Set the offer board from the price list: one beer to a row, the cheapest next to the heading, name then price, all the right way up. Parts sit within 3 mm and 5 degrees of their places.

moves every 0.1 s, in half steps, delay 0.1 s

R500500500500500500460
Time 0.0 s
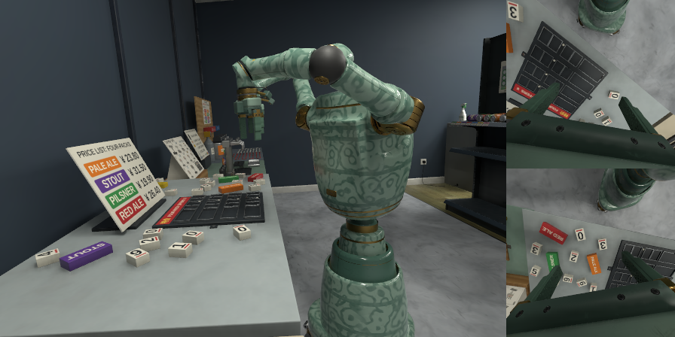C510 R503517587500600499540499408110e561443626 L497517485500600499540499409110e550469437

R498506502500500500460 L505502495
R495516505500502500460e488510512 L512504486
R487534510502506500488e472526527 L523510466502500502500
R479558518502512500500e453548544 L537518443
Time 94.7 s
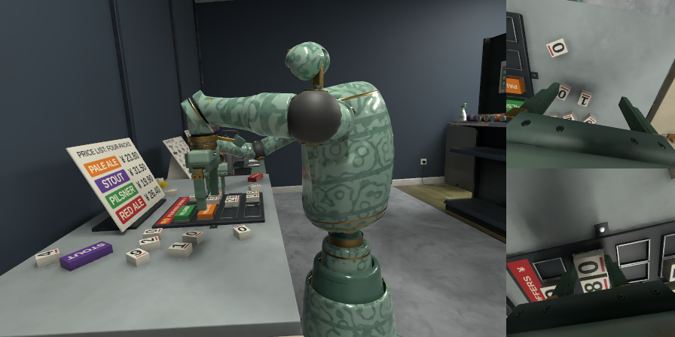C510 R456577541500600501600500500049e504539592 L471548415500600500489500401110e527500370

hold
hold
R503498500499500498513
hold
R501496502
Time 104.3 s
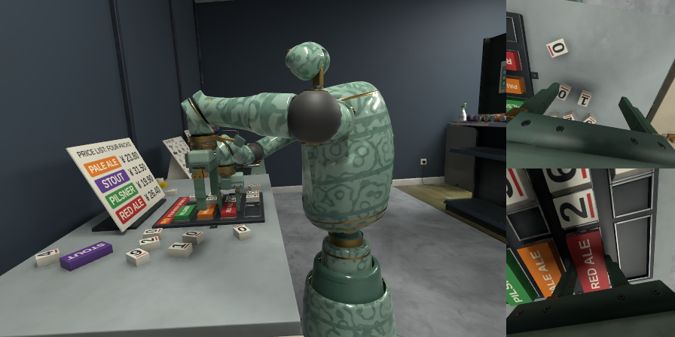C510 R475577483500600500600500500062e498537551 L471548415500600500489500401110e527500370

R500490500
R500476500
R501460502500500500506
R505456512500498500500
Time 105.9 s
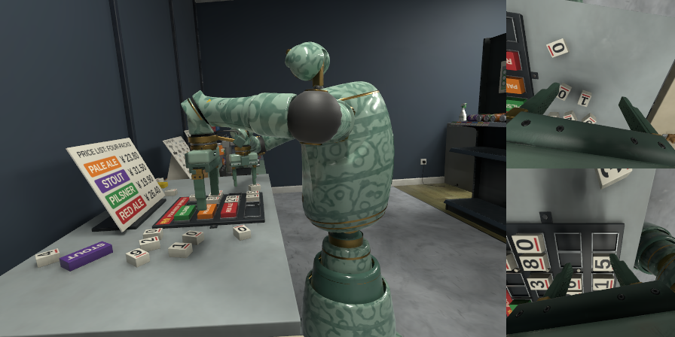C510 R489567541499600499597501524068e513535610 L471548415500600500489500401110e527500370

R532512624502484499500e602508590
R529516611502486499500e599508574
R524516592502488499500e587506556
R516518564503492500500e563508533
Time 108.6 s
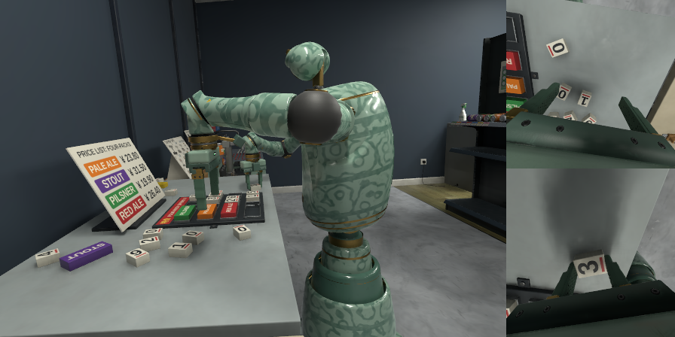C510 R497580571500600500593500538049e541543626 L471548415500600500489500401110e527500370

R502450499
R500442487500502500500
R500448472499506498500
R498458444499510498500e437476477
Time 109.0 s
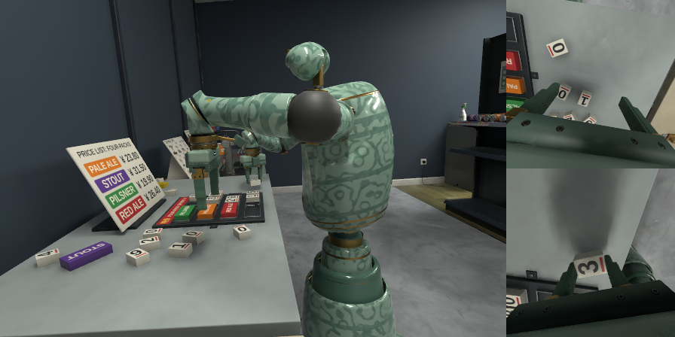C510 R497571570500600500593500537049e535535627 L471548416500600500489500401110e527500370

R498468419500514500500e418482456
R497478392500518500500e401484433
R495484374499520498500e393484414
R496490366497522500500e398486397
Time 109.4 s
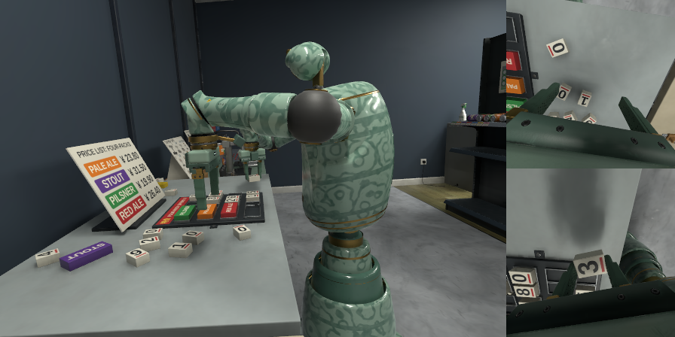C510 R496565551500600501597500526049e515531614 L471548416500600500489500401110e527500370

R498496365498522501500e412490389
R498500365498522501500e425492380
R499504366497522500500e441498378
R498510380496520501500e460504391
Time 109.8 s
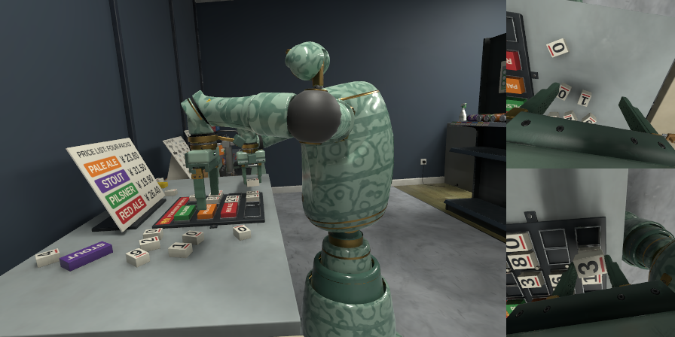C510 R496565524500600502599499511049e499529590 L471548415500600500489500401110e527500370

R499514400496516501500e476510408
R498516432497510500500e491516438
R500518459498506501500
R499512483498504501500
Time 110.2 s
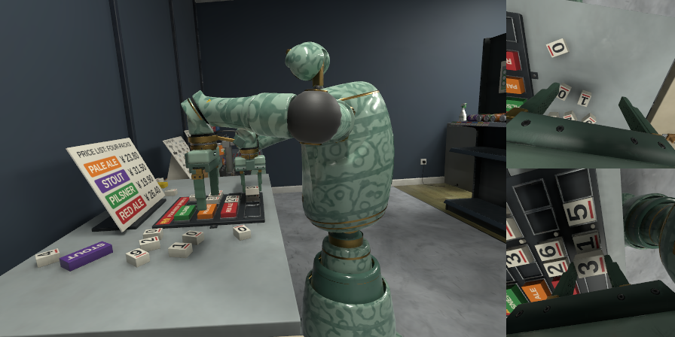C510 R495568506501600501600499501049e495531575 L471548415500600500489500401110e527500370

R501506494
R500502500
hold
hold
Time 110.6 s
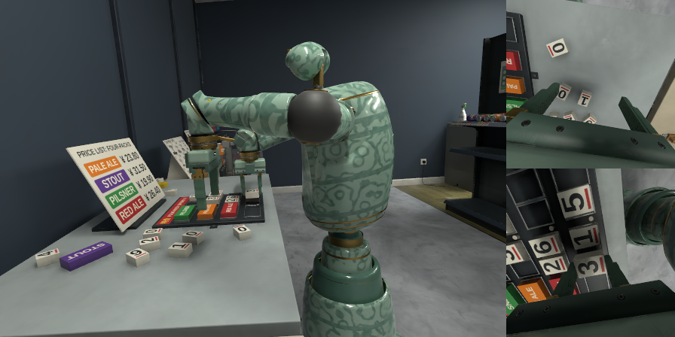C510 R495569504500600500600500499049e496532575 L471548415500600500489500401110e527500370

hold
R500510500
R502520499
R503524500
R501520502
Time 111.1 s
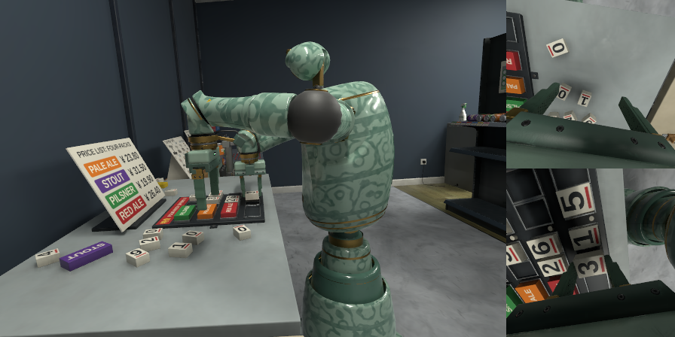C510 R495572504500600500600500499049e497535575 L471548415500600500489500401110e527500370

R501520502
R500518500
R500516500
R500512500
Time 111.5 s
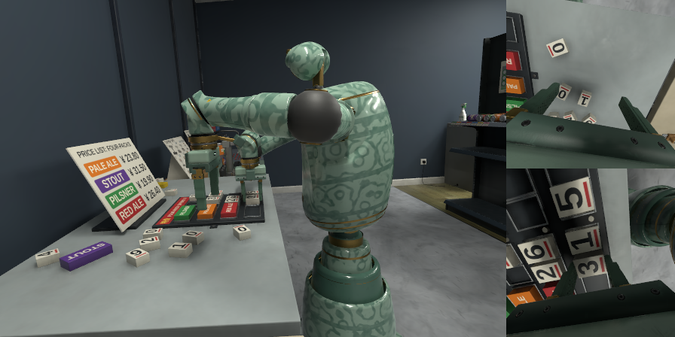C510 R495576504500600500600500499049e498538575 L471548415500600500489500401110e527500370

hold
hold
hold
R500500500500500500513 L498502501500506500460
L494504502500514500460
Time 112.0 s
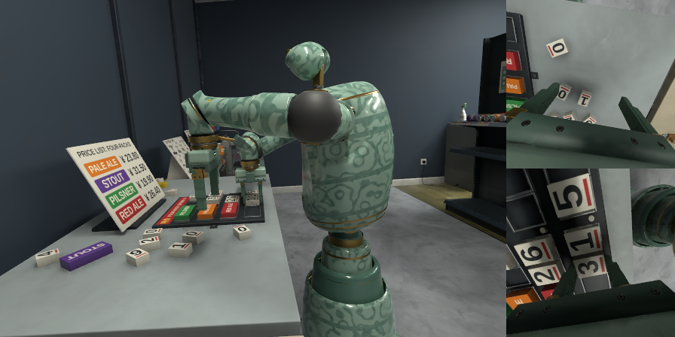C510 R495577504500600500600500499049e498538575 L471548415500600500489500401110e526500370

R500496500 L486510501500528500470
R503490500e500502500 L480514501498542501500
R503476500e494488499 L474520503498556501500
R501462502500500500506 L471524503500566500500
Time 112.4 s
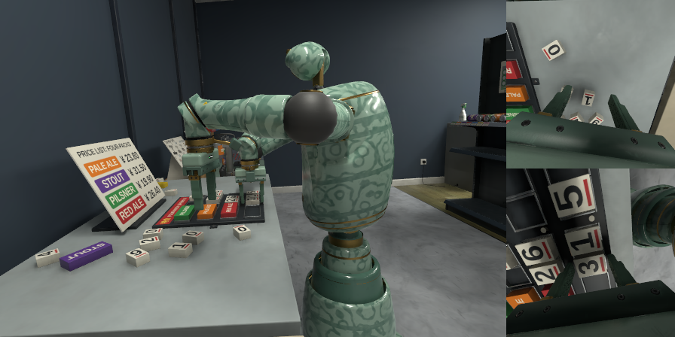C510 R495576504500600500600500499062e498538575 L468551416500600500466500406068e523500371

R499454511 L468526503500570500500
R500458526500500500517 L468526503500570503500
R501462551 L468524505500568503500
R500464575e510474575 L468524505500568503500
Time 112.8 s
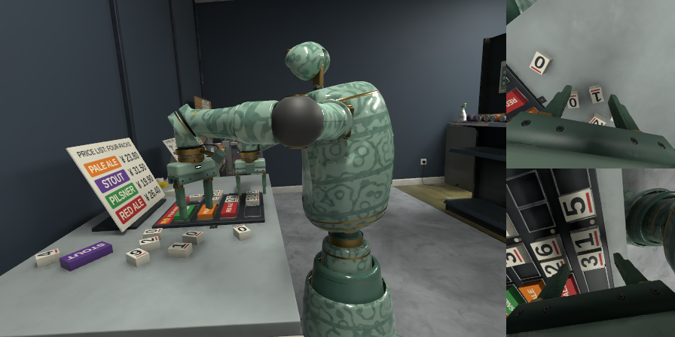C510 R495567508500600500600500499085e496529580 L461557416500600500425500434068e518502374

R498464602e523476598 L468524505501570502500
R498462618e537472612 L470526504500570500500
R497462626e549470617 L468526505498570501500
R499464628e563472614 L470528504500568503500
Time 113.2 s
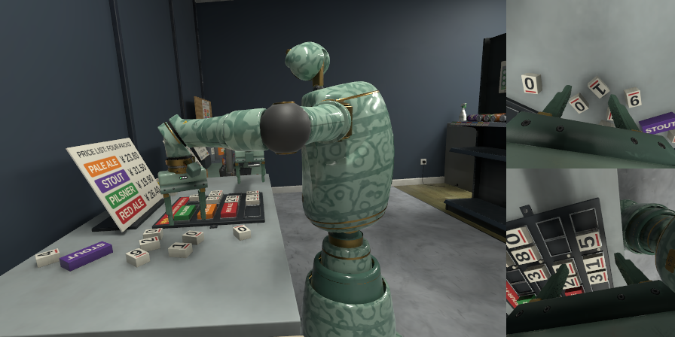C510 R494560529500600499600500499085e503524602 L454562417501600500402501478068e513505377

R500468629e574474610 L474530503500560503500
R498468631e586476602 L477530501500550503500
R500472632e596470595 L484530500498534501500
R500476632e604468586 L491524502500520500500
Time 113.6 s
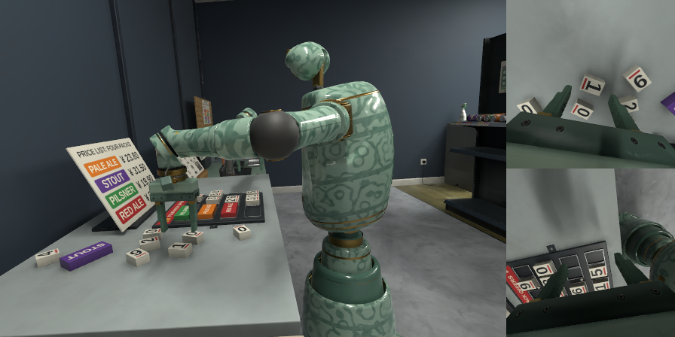C510 R494553556499600499600501499085e521519624 L449569417500600500402500518068e509508379

R498480633 L497514503501510502500
R498484633 L500506500
R498488633
R500490632
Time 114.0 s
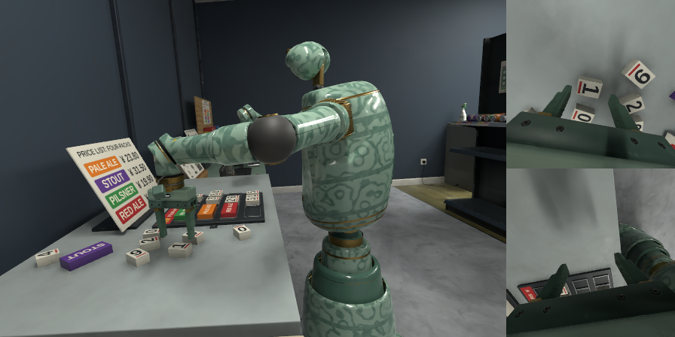C510 R494549583500600499600500499085e542514636 L448571418500600501403500525068e509509380

R500492619
R499496599
R499500568
R500502541
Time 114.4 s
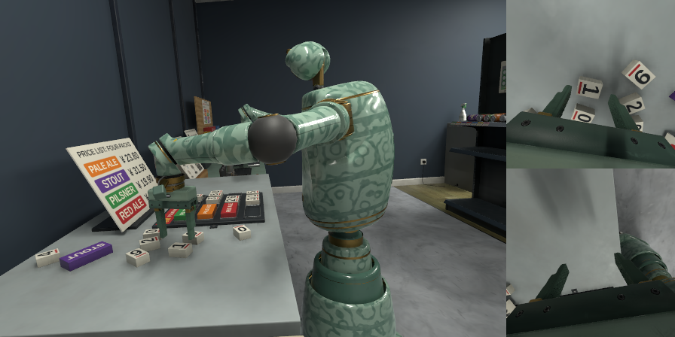C510 R493548605500600499600500499085e555511640 L448571418500600501403500525068e509509380

R501502520
hold
hold
hold
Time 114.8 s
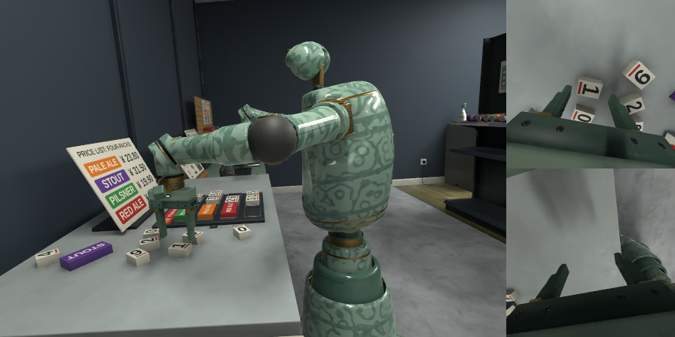C510 R493548609500600500600500499085e557510640 L448571418500600500403500525068e509509380

hold
hold
R500500497
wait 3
L504510502
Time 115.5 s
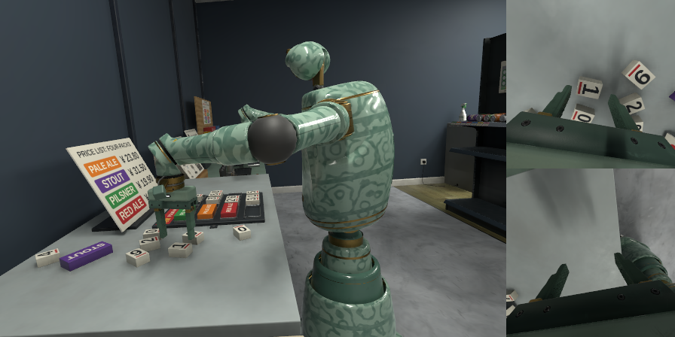C510 R493548609500600500600500499085e556510640 L448571418500600500403500525068e509509380

L505522503
L505524503
L503518503
L501518502
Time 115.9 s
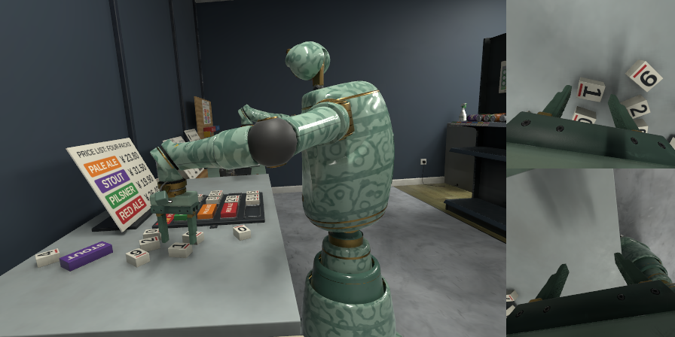C510 R493548608500600500600500499085e556510640 L449576418500600500403500525068e509510380

L503524500
L502522499
L500518500
hold
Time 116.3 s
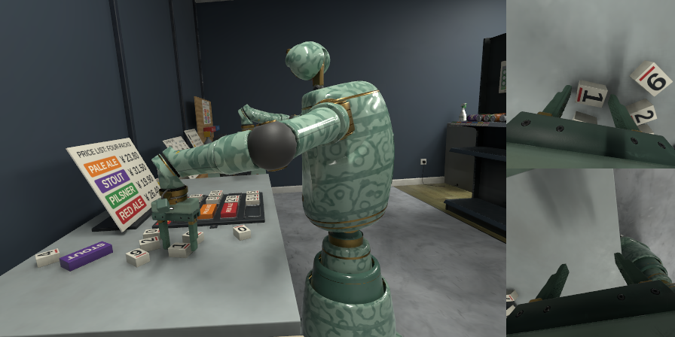C510 R493548608500600500600500499085e556510640 L449580418500600500403500525068e509512380

hold
hold
L500500500498500501467
hold
hold
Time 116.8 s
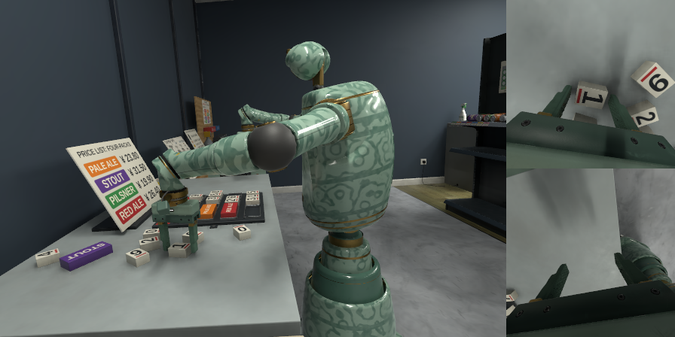C510 R493548609500600500600500499085e556510640 L449581418500600500403500525050e509512380

hold
hold
hold
L502474499
L501450502
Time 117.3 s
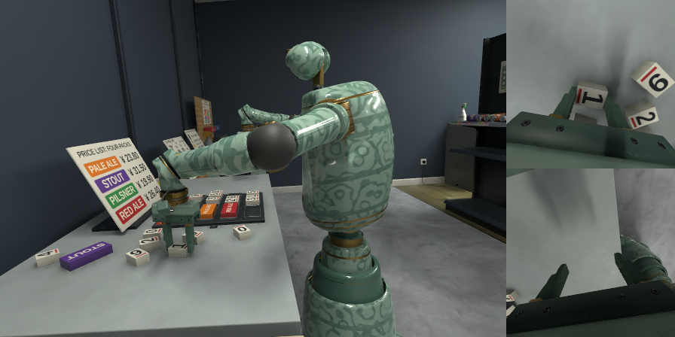C510 R493548609500600500600500499085e556511640 L449579418500600500403500525049e509512380

L500440513
L497448528500498497500
L493458558500496497500
L489468587499494498500e451480541
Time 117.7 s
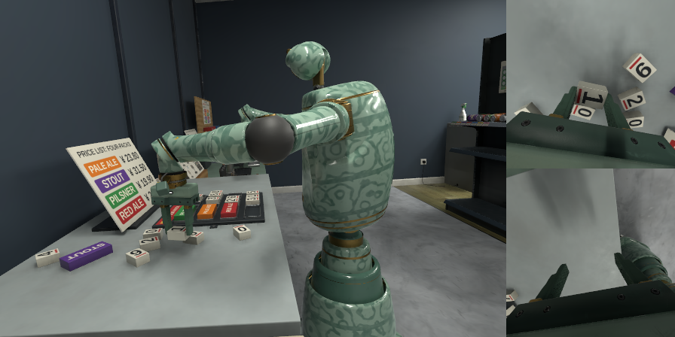C510 R493548608500600500600500499085e556510640 L448568425500600500403500523049e506508382

L485478618500490500500e434482559
L484484635500488500500
L483494643502488499500
R500498500 L480496643503490500500
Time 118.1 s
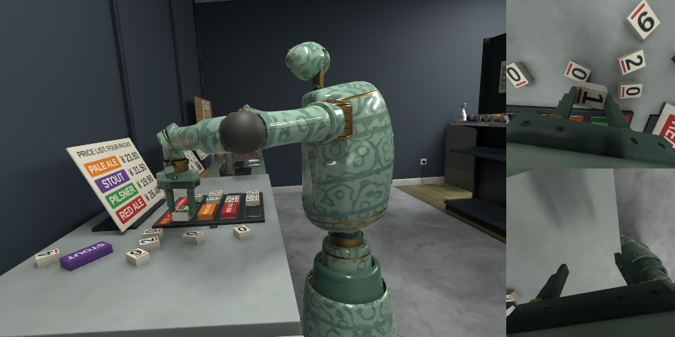C510 R493548609500600500600500499085e556511640 L444565451501600499401501516049e491505397

L483500643501490502500
L483500643501488502500
L483500643501488502500
L483500640501488502500
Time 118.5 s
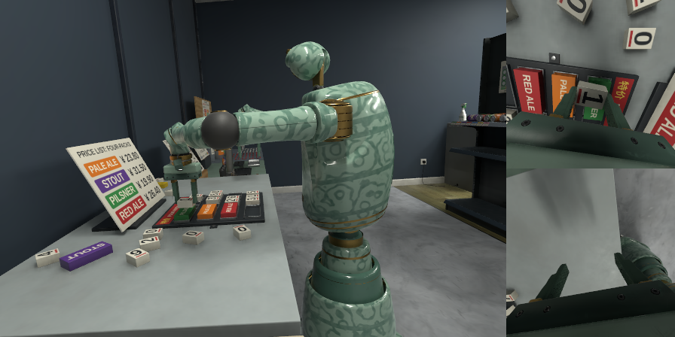C510 R493548609500600500600500499085e556511640 L440565480501600499400501507049e480505421

L485506626501490502500
L487512604501492502500
L490516570501494502500
L495516541
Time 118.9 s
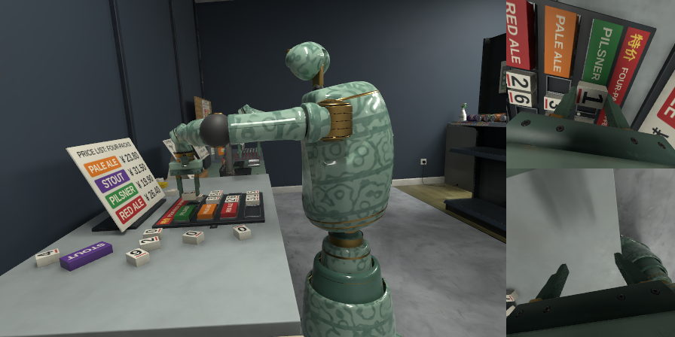C510 R493548609500600500600500499085e556511640 L437567502501600499400501501049e476506442

L497512515
L500506503
hold
hold
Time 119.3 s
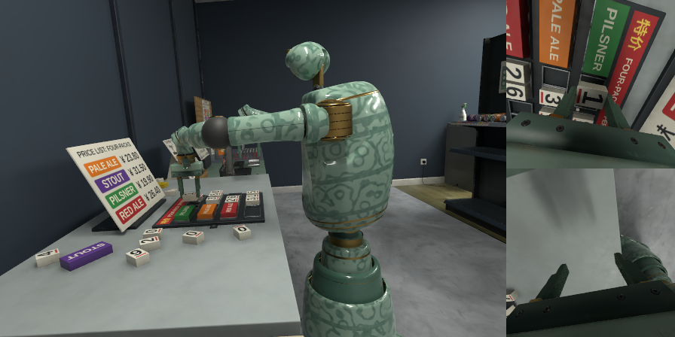C510 R493548609500600500600500499085e556511640 L437569504500600500400500501049e476507444

L500500500
hold
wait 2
L500512497
L499524498
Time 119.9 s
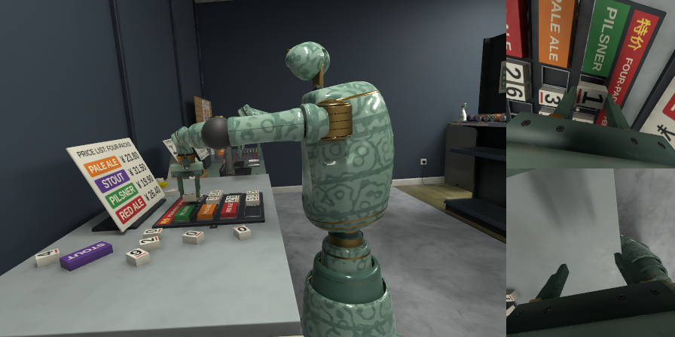C510 R493548609500600500600500499085e556511640 L437569505500600500400500501049e476508445

L499528498500498500500
L500522500
L500520500
L500518500
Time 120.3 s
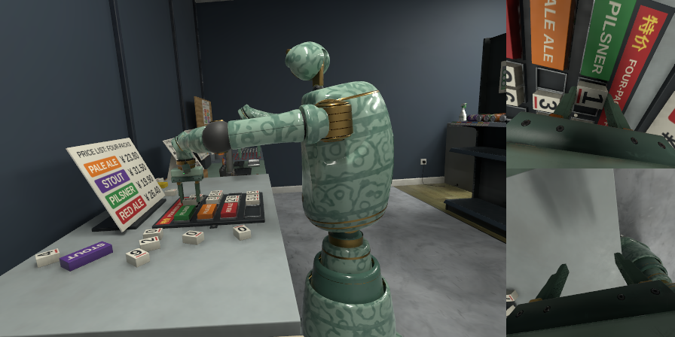C510 R493548609500600500600500499085e556511640 L436575504500600500400500500049e477511445

L502514499
L502512499
hold
hold
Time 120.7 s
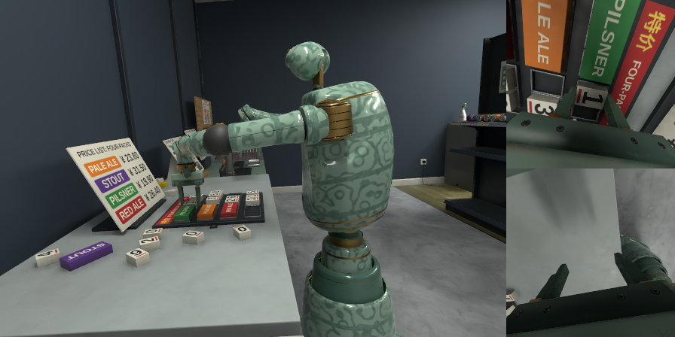C510 R493548609500600500600500499085e556511640 L436578504500600500400500500049e477513445

hold
L500502500502500499513
L500500500
L502496499
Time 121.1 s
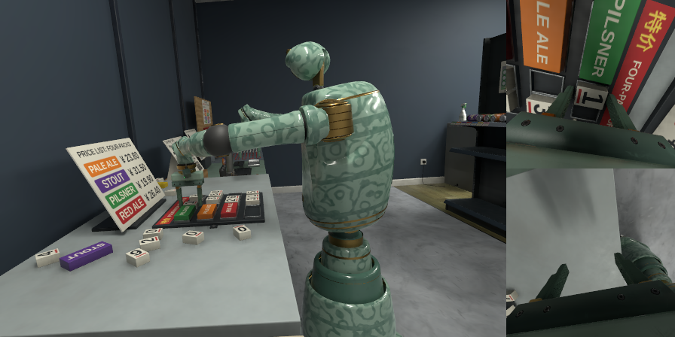C510 R493548609500600500600500499085e556511640 L436578504500600500400500500062e477513445

L502490499
L503476500
L502460499500502500506
L498452488e497466490
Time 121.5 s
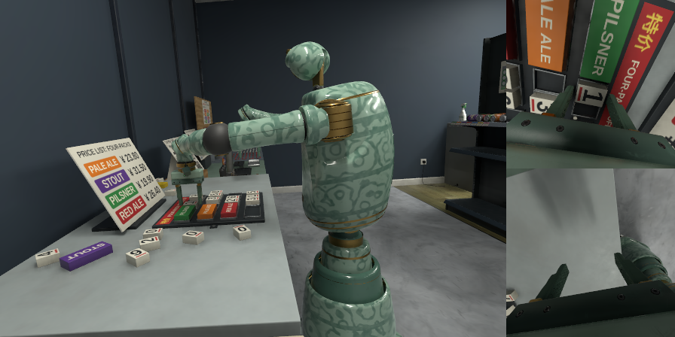C510 R493548609500600500600500499085e556511640 L437574504500600500400500501068e476510444

L496456473500506500500
L493474447500512500500
L490490418500516500500
L487498392500522500500
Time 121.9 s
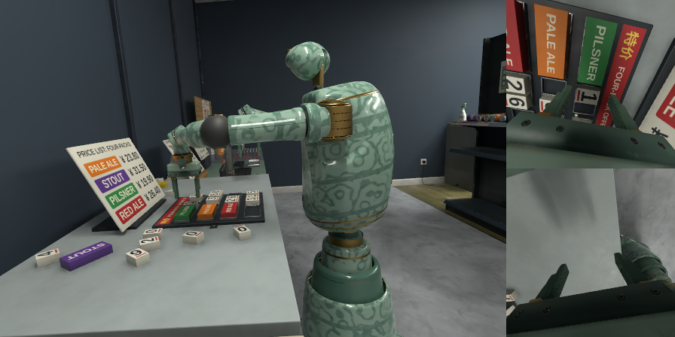C510 R493548609500600500600500499085e556511640 L435568494500600500400500508068e477507435

L484500376500526500500
L480500369500526500500
L480500369497526500500
L482500367497528500500
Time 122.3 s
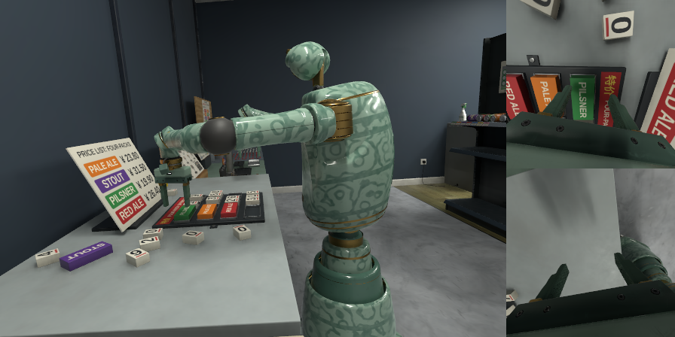C510 R493548609500600500600500499085e556511640 L431568468500600500404500526068e481509416

L483500369500528500500
L482502367500526500500
L480504369498526501500
L482508367498528501500e530504452
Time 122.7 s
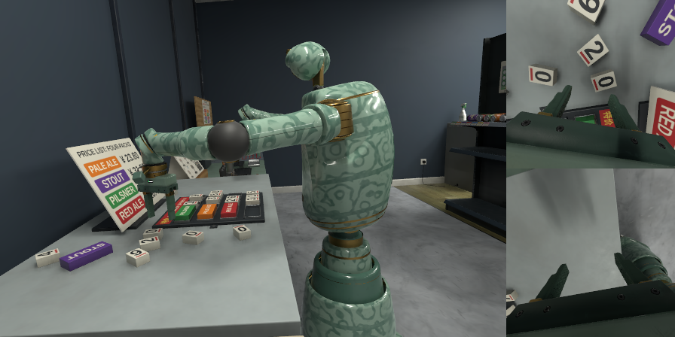C510 R493548608500600500600500499085e556511640 L428568440500600500411500545068e488511402

L483510372498528501500
L486512385498524501500
L488516406500520500500
L489516436500514500500
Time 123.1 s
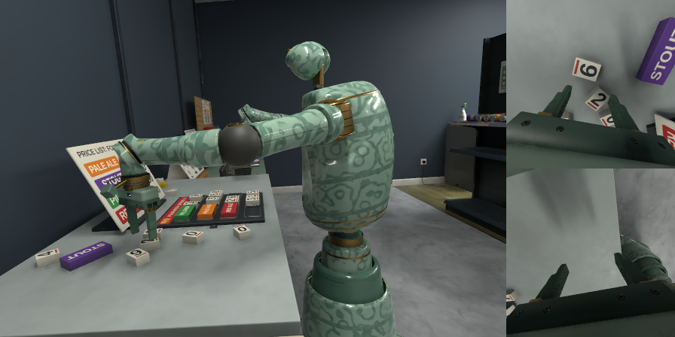C510 R493548608500600500600500499085e556510640 L424571417500600501420500560068e493513395

L495518463498508501500
L497512484
hold
L500500500
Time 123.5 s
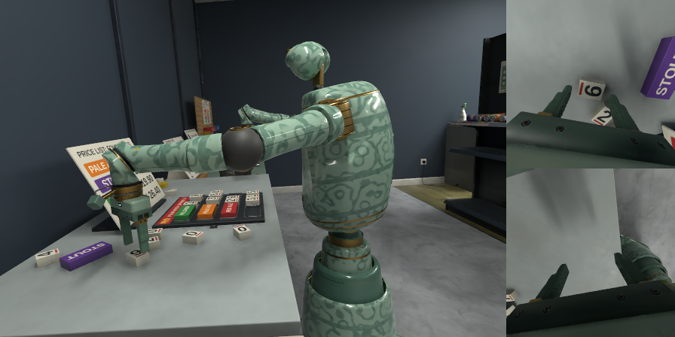C510 R493548609500600500600500499085e556510640 L424574412500600500422500563068e494514395

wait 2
L500508500
L500518500
L501526502
L501526502
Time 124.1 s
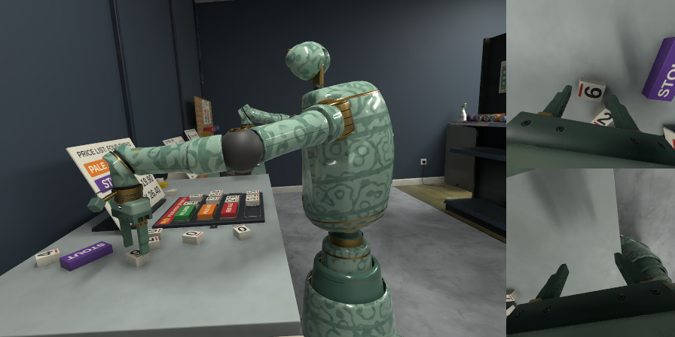C510 R493548609500600500600500499085e556511640 L423576412500600500422500563068e494516395

L501522502
L500516500
L500508500
hold
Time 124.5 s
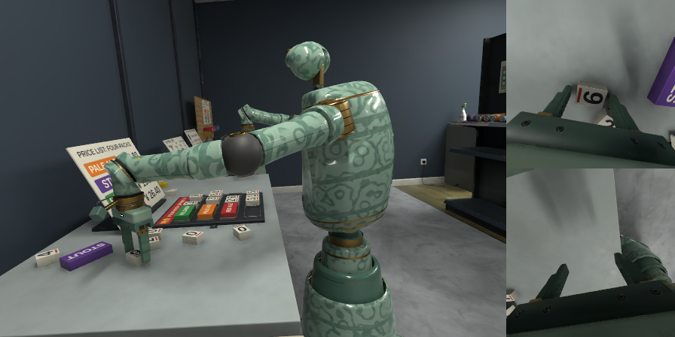C510 R493548609500600500600500499085e556511640 L423581412500600500422500563068e493517396

hold
L500500500500500500467
hold
hold
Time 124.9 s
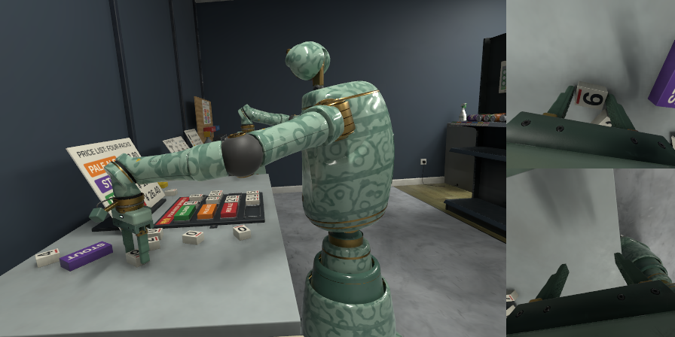C510 R493548609500600500600500499085e556510640 L423581412500600500422500563049e493517396

hold
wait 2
L503474500
L501450502500498500500
L503440510
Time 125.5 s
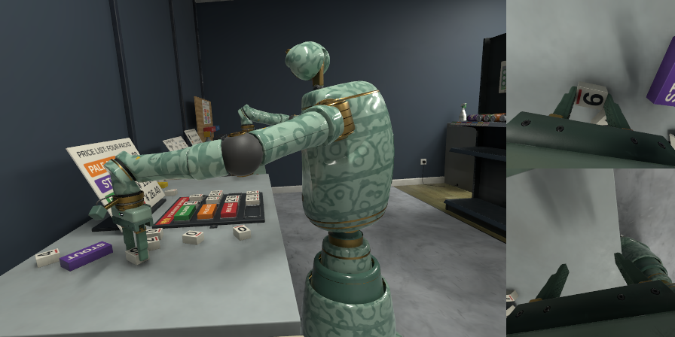C510 R493548608500600500600500499085e556511640 L423576412500600500422500562049e494515395

L505448525500496500500
L508456551500490500500
L512466578502484499500e483476514
L514476605502482499500
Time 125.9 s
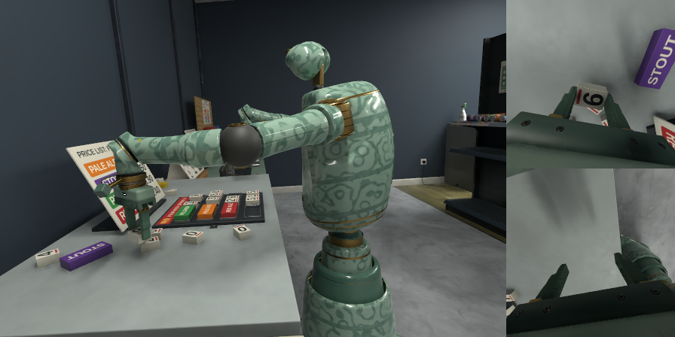C510 R493548608500600500600500499085e556511640 L425567422500600500418500557049e492511396

L516486621502480499500
L517492628500476497500
L519496627502476499500
L517498628500476500500
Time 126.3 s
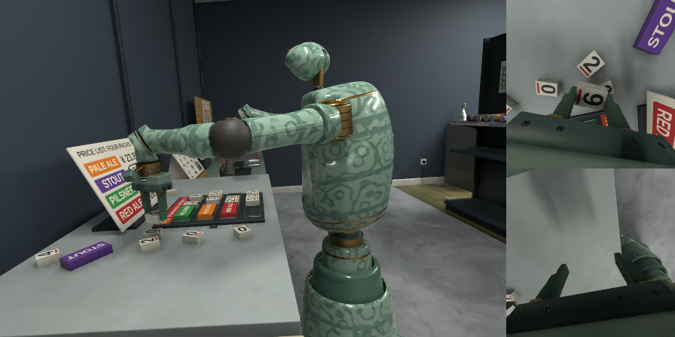C510 R493548609500600500600500499085e556511640 L428565447500600500410500543049e486509405

L519500627500476500500
L517500628502476499500
L517498628502478499500
L519498627500478500500
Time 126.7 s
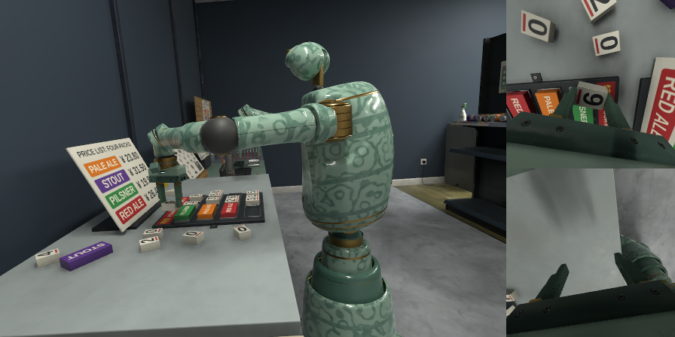C510 R493548609500600500600500499085e556511640 L431565474501600500404501527049e479507421

L519500627500476500500
L519502627501476502500e486488599
L517504625501478502500
L516508611501480502500
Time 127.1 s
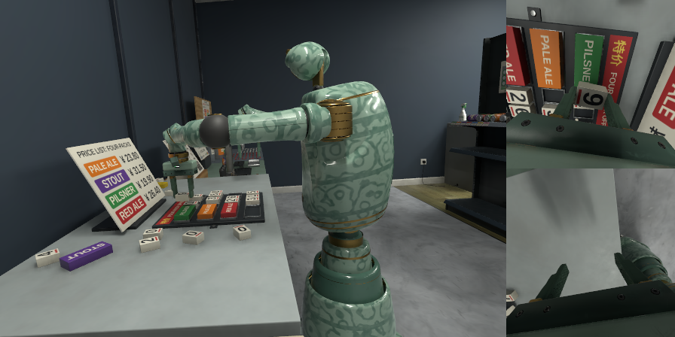C510 R493548609500600500600500499085e556511640 L434566500500600499401500510049e476505442

L515514591502484499500
L508518561503488500500
L504516536501494502500
L501512514
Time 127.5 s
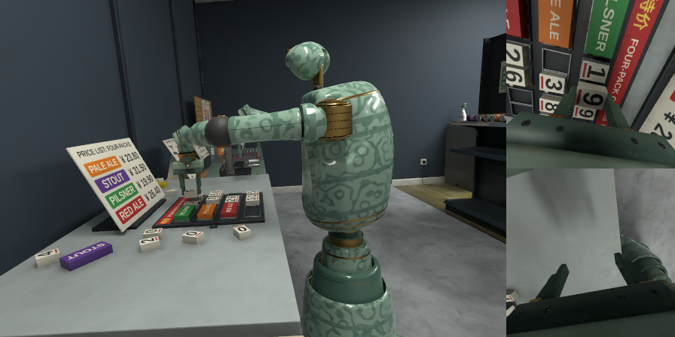C510 R493548609500600500600500499085e556511640 L436569514500600500400500501049e477507455

L501506504500500500500
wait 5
L502498499
hold
hold
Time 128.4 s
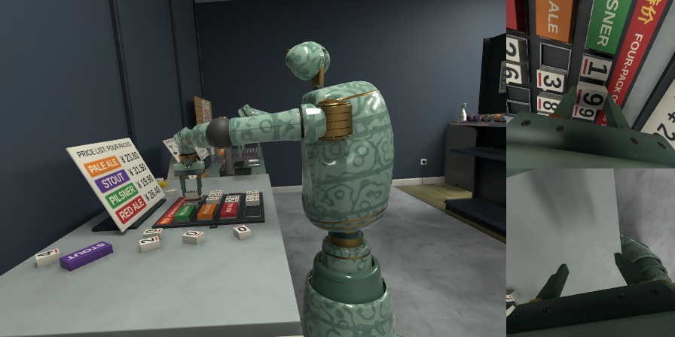C510 R493548609500600500600500499085e556511640 L436570515500600500400500501049e477508456

hold
L502508499
L503516497
L503522497
L502522499
